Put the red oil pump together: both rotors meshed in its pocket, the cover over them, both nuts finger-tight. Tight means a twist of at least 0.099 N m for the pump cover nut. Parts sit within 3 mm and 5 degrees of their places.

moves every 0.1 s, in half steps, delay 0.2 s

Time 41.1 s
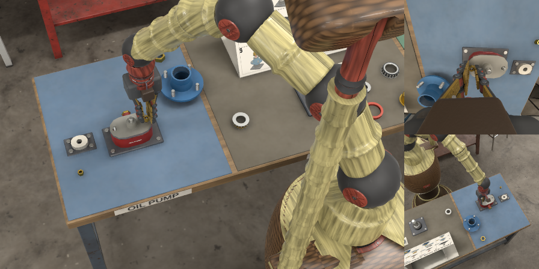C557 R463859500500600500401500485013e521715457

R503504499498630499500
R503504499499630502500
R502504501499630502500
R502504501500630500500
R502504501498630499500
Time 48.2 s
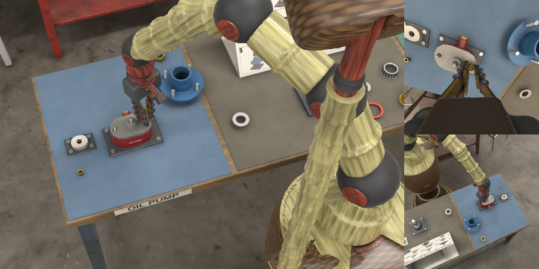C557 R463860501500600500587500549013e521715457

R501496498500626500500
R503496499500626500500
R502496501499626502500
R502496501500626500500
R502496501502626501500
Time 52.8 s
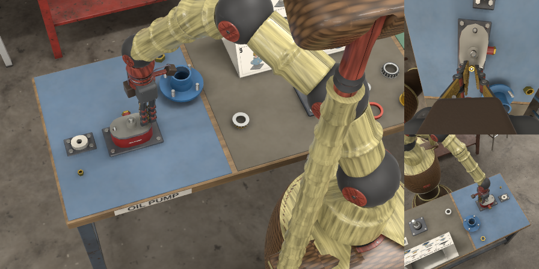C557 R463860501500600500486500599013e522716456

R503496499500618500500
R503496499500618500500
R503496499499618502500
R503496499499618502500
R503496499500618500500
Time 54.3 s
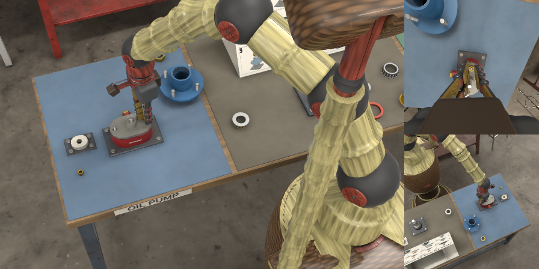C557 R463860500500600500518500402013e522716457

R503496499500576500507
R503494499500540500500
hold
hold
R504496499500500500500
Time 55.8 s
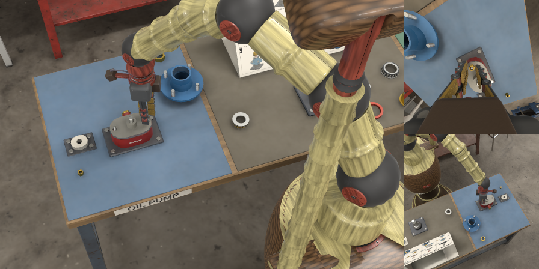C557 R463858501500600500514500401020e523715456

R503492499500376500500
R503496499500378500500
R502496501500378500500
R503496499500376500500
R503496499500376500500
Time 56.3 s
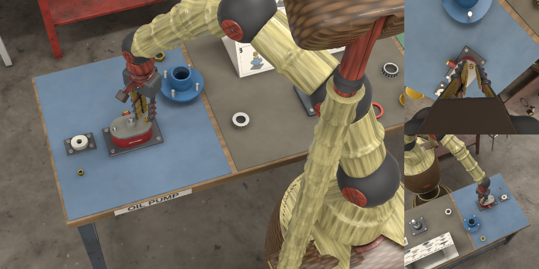C557 R463857501500600500594500466020e523714456

R503496499500376500500
R503496499500376500500
R503496499500376500500
R503496499500378500500
R503496499500378500500
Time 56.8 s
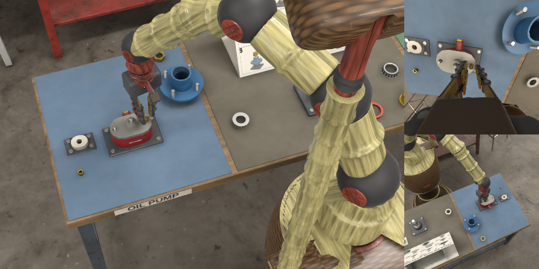C557 R463857501500600500574500567020e523714456

R504498499500376500500
R504498499502376501500
R503496499502376501500
R503494497500378500500
R503496499500378500500
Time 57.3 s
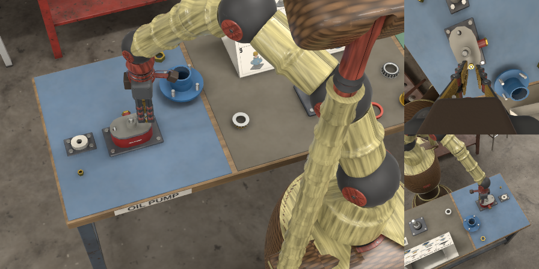C557 R463857501500600500475500597020e523714456

R503504499500376500500
R503510499500376500500
R501514498500376500500
R501512498499384502488
R503506497499420502500
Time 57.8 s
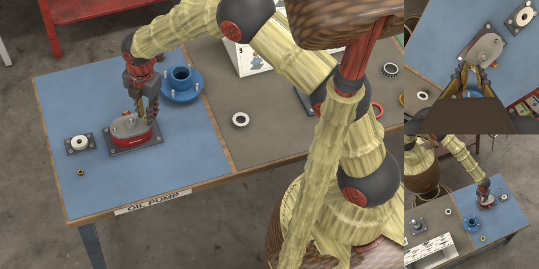C557 R463859501500600500401500513020e522716456

R505500497502470501500
R503496499502536501500
R503496499500586500500
R503496499500612500500
R503496499500618500500
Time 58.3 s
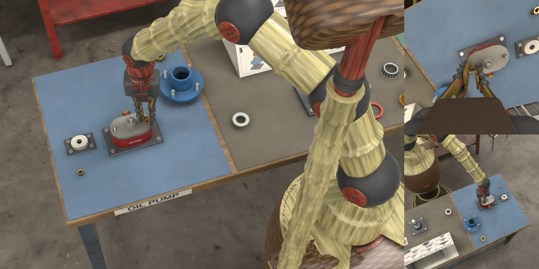C557 R463860501500600500404500527013e522716456

R503496499500620500500
R503496499499618502500
R503496499499618502500
R503496499499618502500
R503496499500618500500
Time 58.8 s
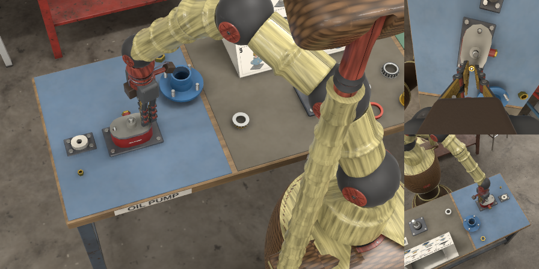C557 R463860501500600500474500597013e522716456

R503496499500618500500
R503496499500618500500
R503496499499618502500
R502496501499618502500
R502496501499620502500
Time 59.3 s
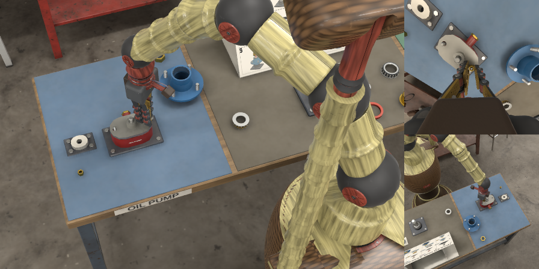C557 R463860500500600500562500578013e522716456

R502496501500620500500
R502496501500618500500
R502496501500618500500
R502496501500618500500
R502496501502618501500
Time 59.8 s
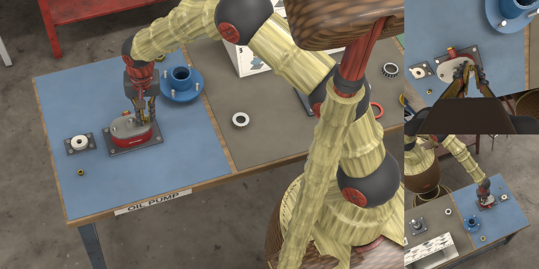C557 R463860500500600500597500476013e522716456

R502496501502618501500
R503496499502618501500
R504496499500618500500
R504496499500618500500
R504496499500612500510
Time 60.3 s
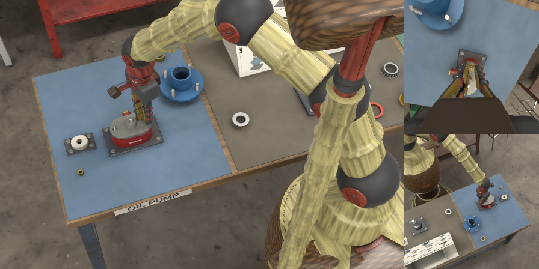C557 R463860500500600500529500404013e522716456

R504496499500578500506
R504496499500540500500
hold
hold
R503496499500500500500
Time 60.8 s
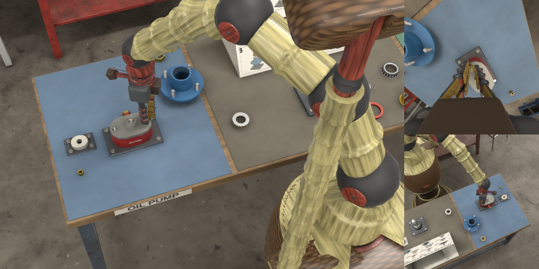C557 R463860501500600500481500402018e522716457

hold
hold
hold
hold
R503490499502452501500
R504482499502402501500
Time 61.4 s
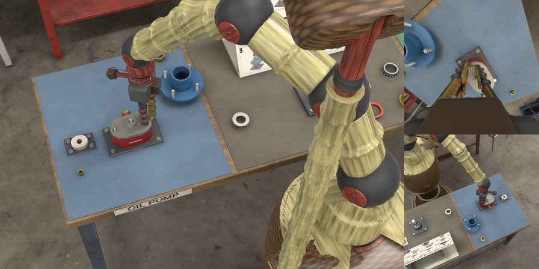C557 R463860501500600500481500402019e522716456

R504478499500378500500
R504478499500376500500
R503486499500376500500
R503492499500376500500
R503498497500376500500
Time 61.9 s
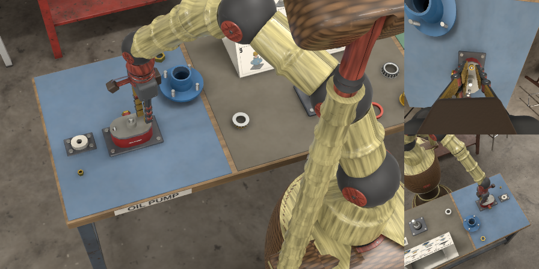C557 R463857501500600500570500429019e523714455

R503496499500376500500
R504496499500376500500
R504496499500376500500
R503496499500376500500
R503496499500376500500
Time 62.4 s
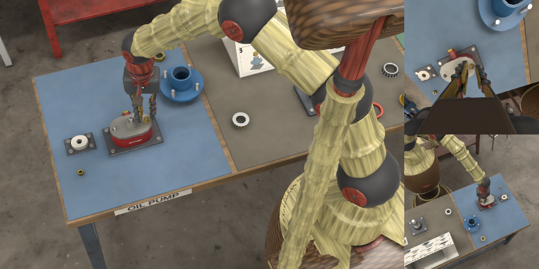C557 R463857501500600500596500529019e523714456

R503496499500376500500
R503498499500376500500
R503496499502374501500
R503496499502374501500
R503496499500376500500
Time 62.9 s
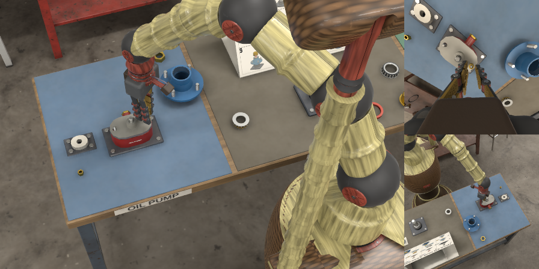C557 R463857501500600500529500596019e523714456

R503496499500376500500
R503496499500376500500
R503496499502376501500
R503504497500376500500
R503510497500376500500
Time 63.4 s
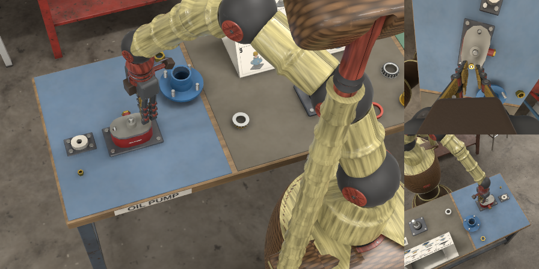C557 R463857501500600500421500561019e523714455

R503514499500376500500
R500512500501384503489
R501506498499420502500
R503500499500470500500
R503496499500536500500
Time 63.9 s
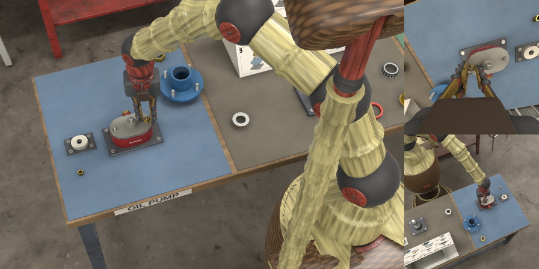C557 R463860501500600500404500473019e522717456

R503496499500586500500
R503496499500612500500
R504496499500618500500
R504496499500620500500
R503496499500620500500
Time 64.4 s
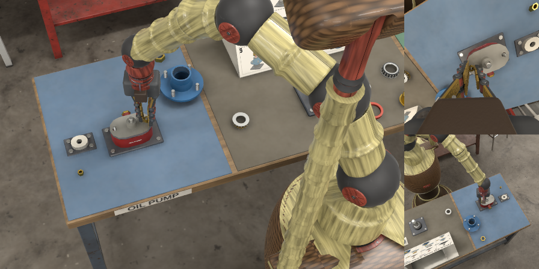C557 R463861501500600500403500524013e522717456

R503496499500620500500
R503496499500618500500
R503496499500618500500
R503496499500620500500
R503496499500620500500
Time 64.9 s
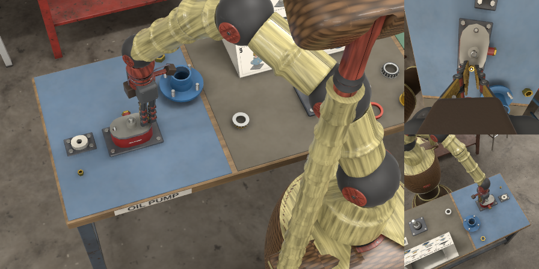C557 R463861501500600500472500596013e522717456

R503496499500618500500
R503496499499618502500
R503496499499620502500
R503496499499620502500
R503496499500618500500
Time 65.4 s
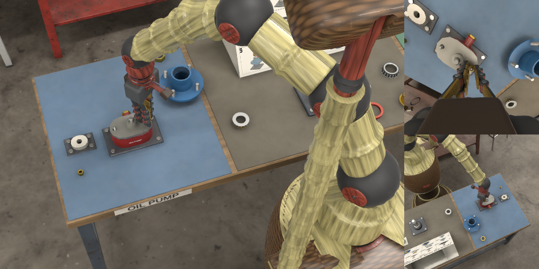C557 R463861501500600500569500572013e522717456

R503496499500618500500
R503496499500620500500
R503496499499620502500
R503496499499620502500
R503496499500618500500
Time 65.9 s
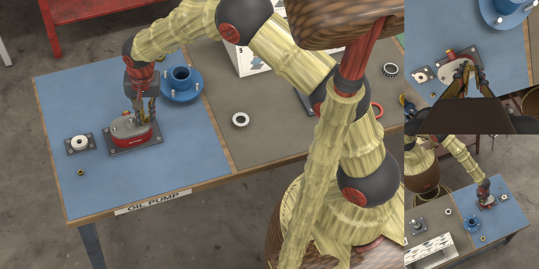C557 R463861500500600500594500466013e522717456

R502496501500618500500
R502496501500618500500
R502496501500614500510
R502496501500580500507
R502496501502540501500
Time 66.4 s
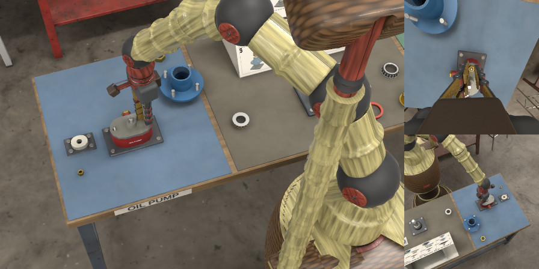C557 R463861500500600500529500404013e522717456

R503496499502512501500
hold
R503496497500500500500
hold
hold
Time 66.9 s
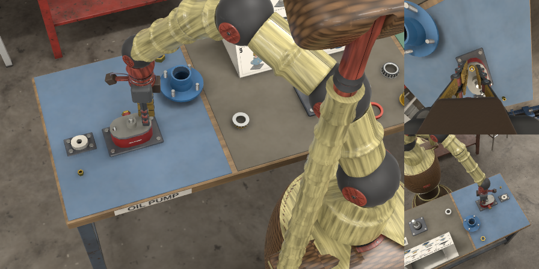C557 R463861501500600500501500400020e522717456

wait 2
R503488499500454500500
R504480499500408500500
R504476499500382500500
R504478499500380500500
R503484499500380500500
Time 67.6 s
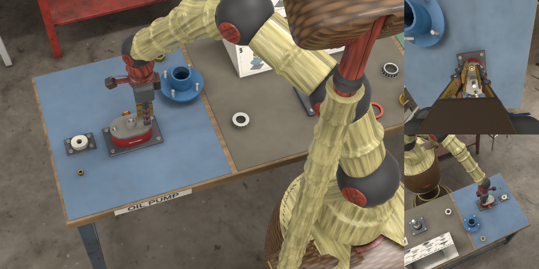C557 R463858501500600500550500413020e523715456

R503492499500380500500
R503498499500382500500
R503498499500382500500
R504496499500380500500
R504496499500380500500
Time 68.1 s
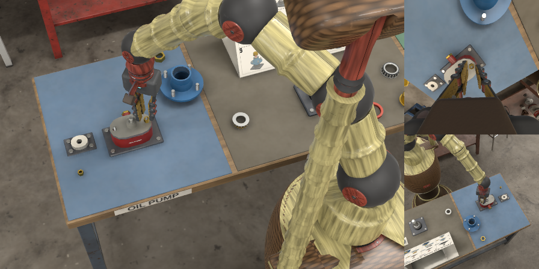C557 R463857501500600500600500500020e523714455

R503496499500382500500
R503498499500382500500
R505504497500380500500
R507510498500380500500
R507514498500380500500
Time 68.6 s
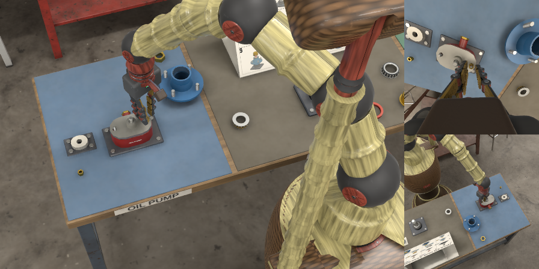C557 R463857501500600500550500587020e523715456

R504514501502388501480
R502508501502428501500
R503500499500470500500
hold
R503496499
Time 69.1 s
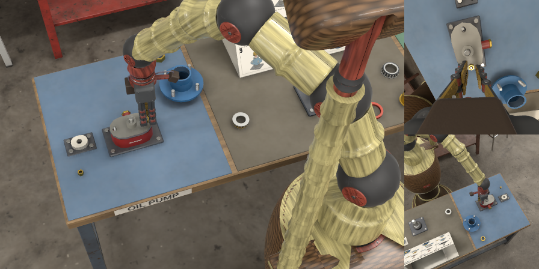C557 R464861501500600500478500598020e522717456

hold
hold
hold
R503496499501508503500
R503496499501540503500
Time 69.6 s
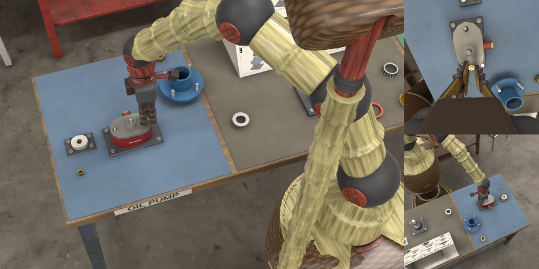C557 R464861501501600500477500597013e522717456

R503496497500574500500
R501496496500590500500
R501496496500588500500
R501496498499586502500
R501496498499586502500
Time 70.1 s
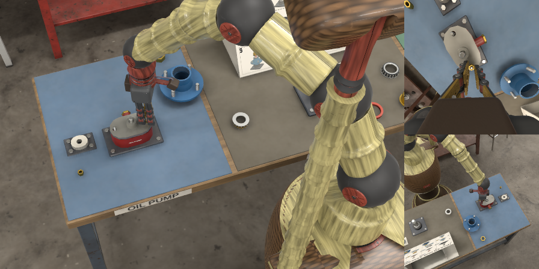C557 R464861500500600500534500594013e522716456

R501496498500588500500
R503496497500582500500
R504496495498554499500
hold
R504496493500504500500
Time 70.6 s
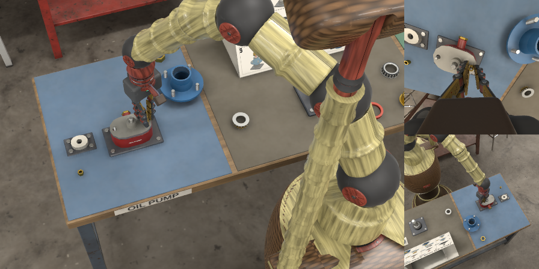C557 R463861501500600500584500555013e522716456

hold
hold
hold
R504496493498498499510
R504496493498498499508
hold
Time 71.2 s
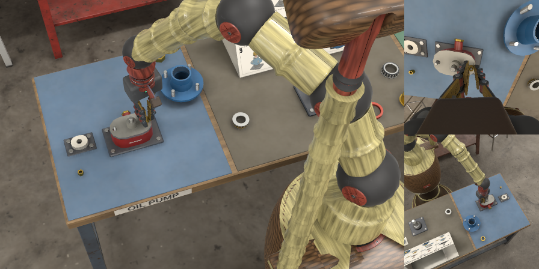C557 R463861501500600501586500551013e522716456

hold
hold
hold
R502498501
hold
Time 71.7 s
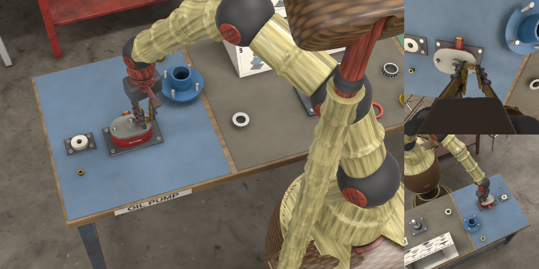C557 R463861500500600500586500551021e522716456

R503496499
hold
hold
R501470496500492500509
R497444491500482500500
R481430468501466503500
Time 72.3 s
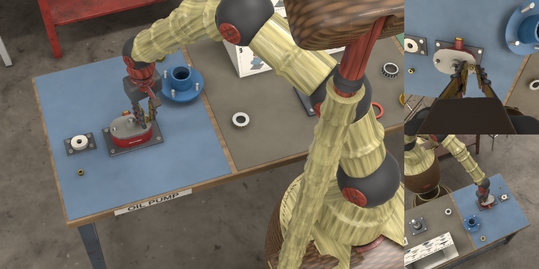C557 R463858500500600500584500554021e523716456

R465442440500450500500
R446462421500442500500
R435482416500440500500
R428498418498440499500
R421498426498440499500
